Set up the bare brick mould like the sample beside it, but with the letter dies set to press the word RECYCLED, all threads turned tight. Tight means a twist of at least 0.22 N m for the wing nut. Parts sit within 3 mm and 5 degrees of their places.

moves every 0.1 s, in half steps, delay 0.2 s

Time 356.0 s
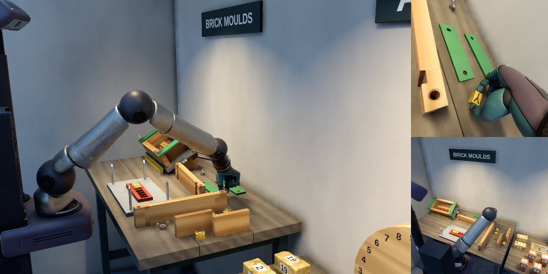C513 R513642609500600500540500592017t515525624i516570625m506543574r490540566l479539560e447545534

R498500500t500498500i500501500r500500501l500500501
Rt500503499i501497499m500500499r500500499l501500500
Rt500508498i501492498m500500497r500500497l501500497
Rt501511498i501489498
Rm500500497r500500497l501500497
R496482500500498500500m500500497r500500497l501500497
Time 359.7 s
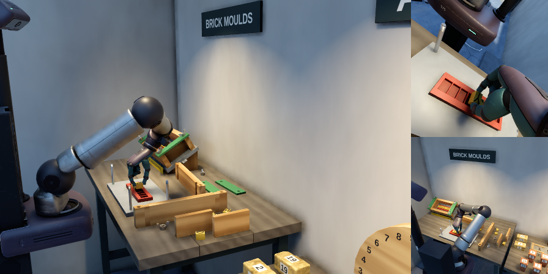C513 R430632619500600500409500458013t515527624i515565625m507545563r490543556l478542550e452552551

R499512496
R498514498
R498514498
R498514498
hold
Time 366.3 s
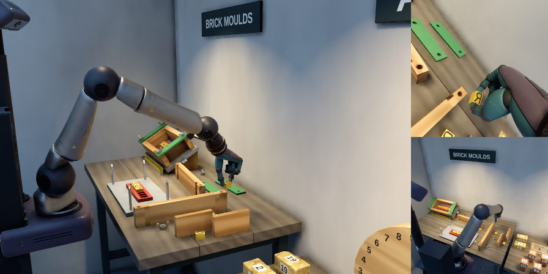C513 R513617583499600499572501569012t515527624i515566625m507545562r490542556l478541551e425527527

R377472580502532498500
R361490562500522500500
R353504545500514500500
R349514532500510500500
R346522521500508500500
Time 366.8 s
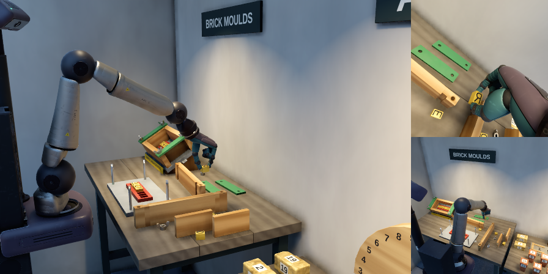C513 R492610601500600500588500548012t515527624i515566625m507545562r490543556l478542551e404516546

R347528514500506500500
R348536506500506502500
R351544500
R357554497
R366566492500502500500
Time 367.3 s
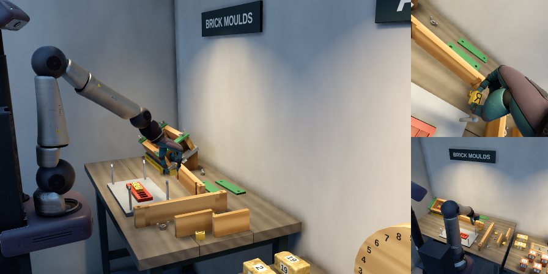C513 R461615605500600499590500543013t515527624i515566625m507545562r490543556l478542551e383513545

R390572491
R423574491
R456558495
R478536497
R492516499
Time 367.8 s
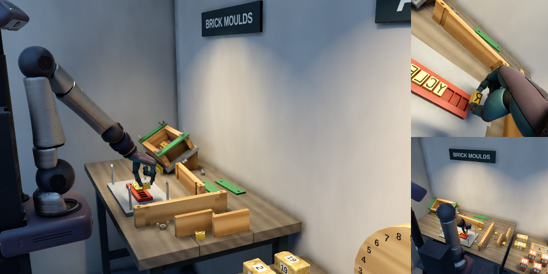C513 R438628604501600499591500542013t515527624i515566625m507545562r490543556l478542551e375513541

hold
hold
hold
R500504500502500500500
R500510500
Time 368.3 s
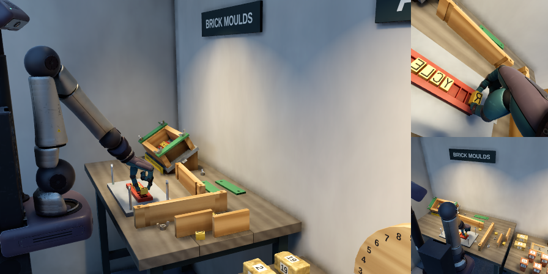C513 R437631604500600499591500542013t515527624i515566625m507545562r490543556l478542551e379513543

R500514500504500502500
R502516500
R502516498
R502516498
R500514498
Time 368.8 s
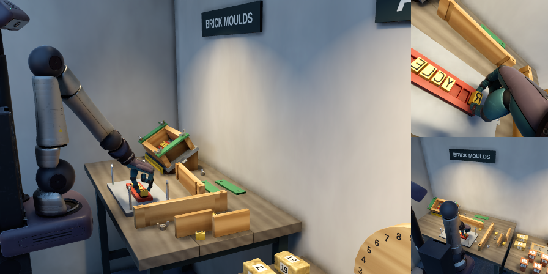C513 R437634604499600501591500542013t515527624i515566625m507545562r490543556l478542551e381513544

R500512498
R500510498
hold
hold
hold
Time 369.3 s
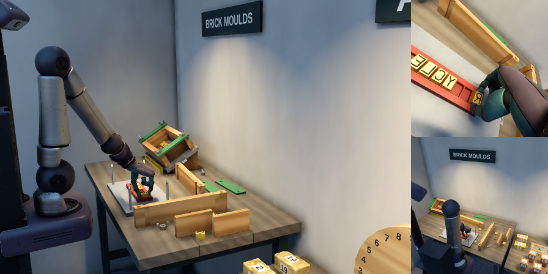C513 R437637604499600501591500542013t515527624i515565625m507545562r490543556l478542551e385513546

hold
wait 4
R502500496
hold
hold
R500498498
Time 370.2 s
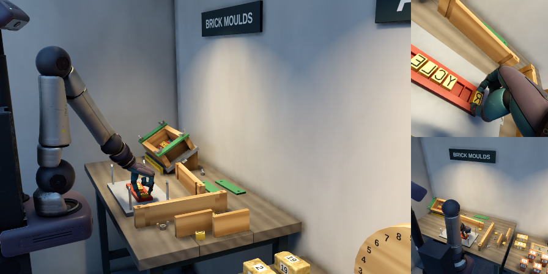C513 R437637604499600501591500542013t515527624i515565625m507545562r490543556l478542551e386513546

hold
R500500498t500508498i501493498
Rt500503499i500498499
Rt500499500i500501500
R500498498t500497500i500503500
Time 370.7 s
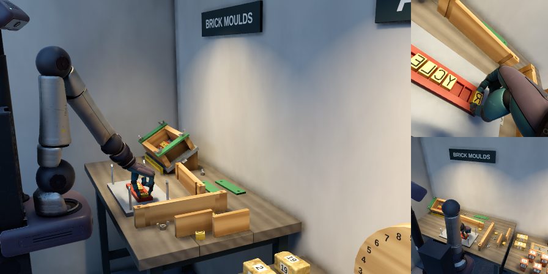C513 R437637604499600501591500542013t515527624i515566625m507545562r490543556l478542551e386513546

R500492498t500495500i500505500
R500478498t500494500i500507500m500499505r500498504l501498502
R500464498t500496500m500499506l500499503
R498456500m500500506r500498506l500498505
R498458500m499500506l500499504
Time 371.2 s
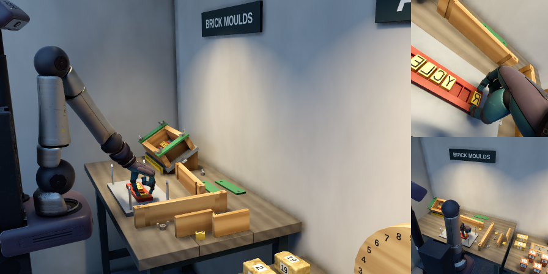C513 R437635604499600501591500542022t515521624i515572625m507544565r490542558l478541552e384513546

R498470500m499500505r500500504l500500502
Rm500500504r500500502l501500502
Rm500500502r500500502
R500498498r500500502l500500502
Rl500500502
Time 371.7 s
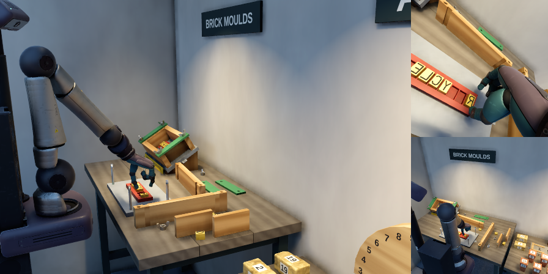C513 R437629604499600501591500542024t515520624i515574625m506544573r490541564l478540557e376513542

hold
Rr500499501
Rt500499500i500501501m500500501
Rt500493502i501508502m500501510
Rt500481502i504520502m499514535
Rt500474499i504522499m498537546
Rt500477497i506520497m501557536
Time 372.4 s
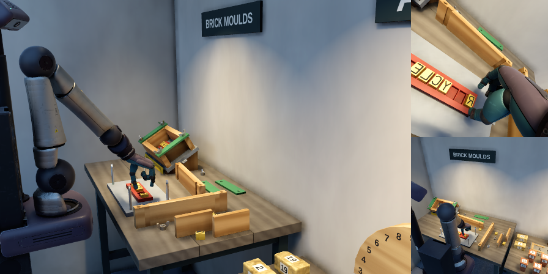C513 R437629604499600501591500542032t515515626i516581627m506543582r490540566l478539560e376513541

Ri506512497m501542515
Rm502525501
Rm501511499
hold
R500498498t500508501i500497500m500494500
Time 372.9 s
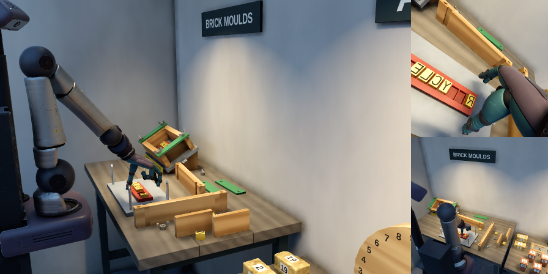C513 R437629604499600501591500542096t515488623i524603625m506602625r490540566l478539560e376513541

R506492503t500516501i500489500m500488500
R513486510t500515501m500488500
R524482521t500512500i500494498m500488500
R533482528t500513500i500491499m500488500
R544482540t500514500i500488500m500488500
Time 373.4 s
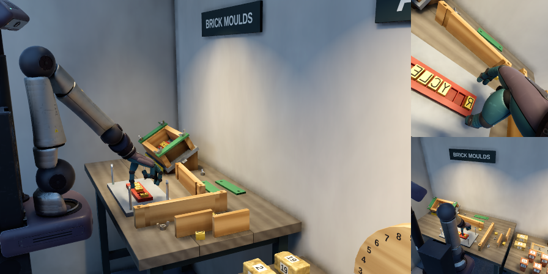C513 R438628605499600501591500542074t515503624i524592626m506593625r490540566l478539560e376513541

R553484547t500511500i500487500m500488500
R560486554500502498500t500503500i500493500m500495500
R564486556t500502500i500495500m500495500e573508529
R565486558t501500500i500499500m500499500
R567488559t501505499i500497500m500496499r500501498l501500498
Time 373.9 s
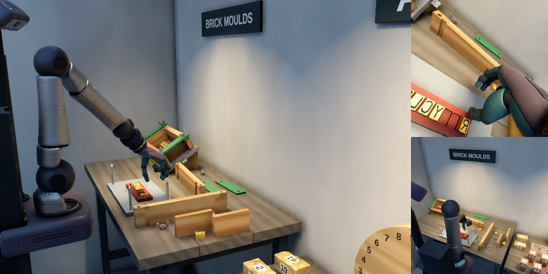C513 R448625614499600501591500542044t515518624i524577625m506577625r490540566l478539560e384513546

R567490561t500501500i500499500m500499500r500500499l501500500
R567492561502502500500t500505500i500497500m500497500r500500499l500500499
R565494560500504500500t500501500i500499500m500500501r500500501l500500501
R565496560t500499500
R563498558500504498500m500501500
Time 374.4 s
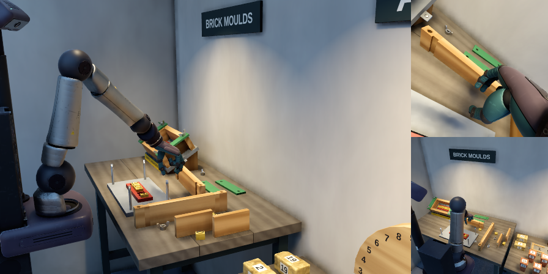C513 R461623626499600501591500541036t515522624i524573625m506573625r490540565l479539559e400516552

R560500554500504498500
R553502547500506498500
R545504540500508500500
R535506530500508500500
R524510521
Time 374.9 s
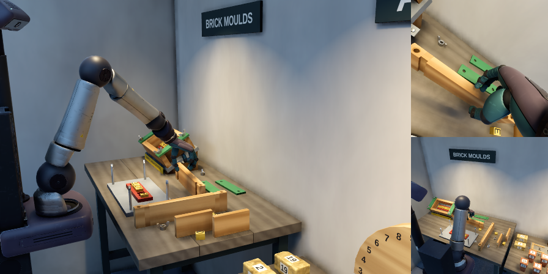C513 R474623638500600500592500538038t515520624i524573625m506574625r490540566l479539560e412521560

R513508512498504498500
hold
hold
hold
hold
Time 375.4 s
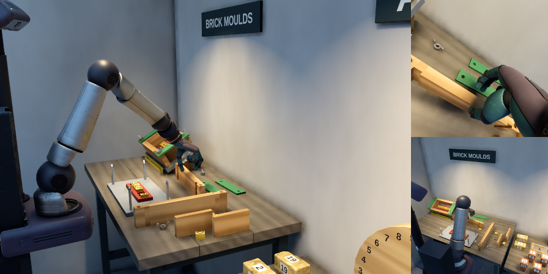C513 R478625642500600499594500535038t515520624i524573625m506574625r490540566l479539560e417524564

hold
hold
R498498498
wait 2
R498512498502500500500t500503500i500499500m500499500
R498526498t500507499i500497500m500497499r500500498l500500498
R497538496t499500500i500499500m500499500r499500500l500499500
R499538496t500504500i500495500m500495500r500500501
R499528496502500500500t500509500i500489500m500489500r500500501l500500501
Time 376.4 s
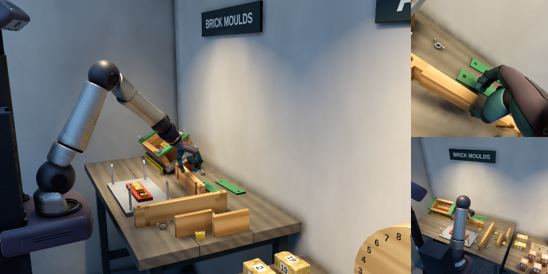C513 R478627642500600500594500535032t515524624i524572625m506572625r490540565l479539559e417525565

R498518498t500510500i500489500m500489500
Rt500506499i500497499m500497499r500500499l500500499
Rt502516495i499494497m499495497r500500497l501500498
Rt503527489i498488495m499490494l501500497
Rt503527489i498487496m499488495r500500497
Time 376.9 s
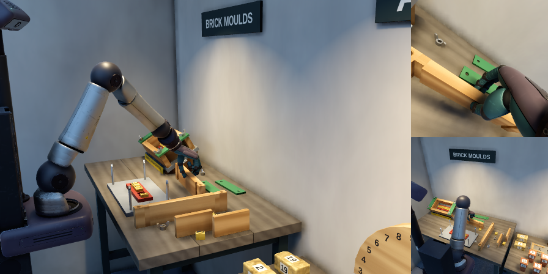C513 R478632642500600501594500535020t515529624i524565625m506565625r490540566l478539559e418526568

Rt503528489i498485496m500486495r500500497l501500497
Ri498485495r500500497
Rr500500497l500501498
Rr500500497l500500498
hold
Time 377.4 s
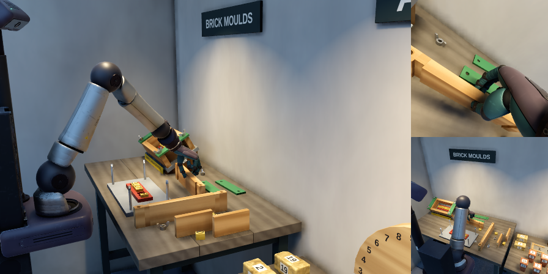C513 R477632642500600501594500535018t515531624i524564625m507564625r490540561l479539555e418526568

Rr500501498l500501498
R497488496
R491466495
R475438489t504528488r499501499l500501499
R454412480e450464448
R433400472
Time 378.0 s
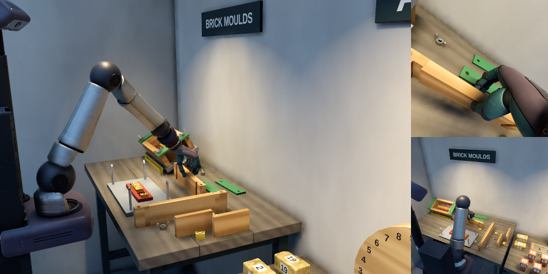C513 R477630641500600500594500535018t515531624i524564625m507564625r490541557l479541552e418525567

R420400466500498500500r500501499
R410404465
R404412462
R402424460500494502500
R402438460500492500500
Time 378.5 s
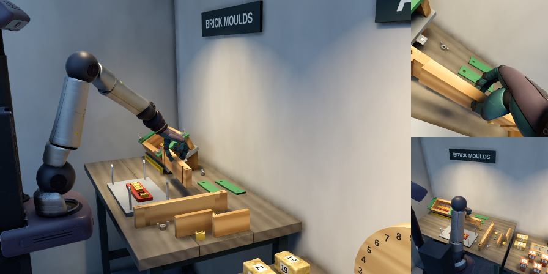C513 R463611636500600501594499535018t515531624i524564625m507564625r490542556l478541551e403517556

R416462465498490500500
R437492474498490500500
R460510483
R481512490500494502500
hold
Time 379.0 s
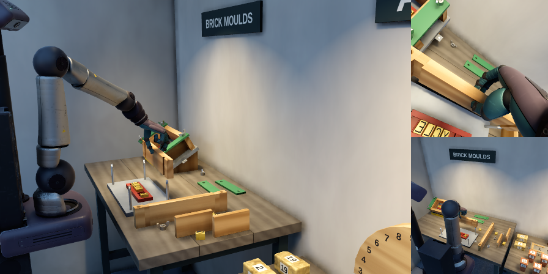C513 R446603630501600500592499540018t515531624i524564625m507564625r490542556l478541551e384513545

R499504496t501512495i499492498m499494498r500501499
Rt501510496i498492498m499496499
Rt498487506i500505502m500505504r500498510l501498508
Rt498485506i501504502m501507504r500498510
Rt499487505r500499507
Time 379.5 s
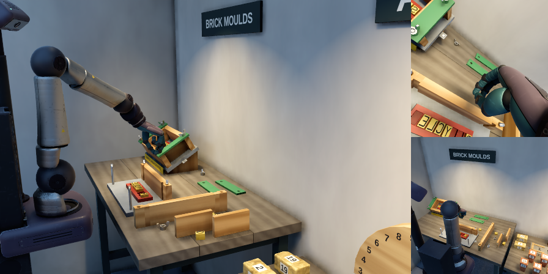C513 R444604629500600500591500542000t516548619i523556623m505553621r490542556l478541551e382513545

R503498492500496500500t500486502i500509501m500511501r500500502
R511496475500482500500t500484500i500514500m500515500r500500501l500500501
R521494456500468500500t500487500m500512500
R527498441500458500500t500493500
R532502437500454500500
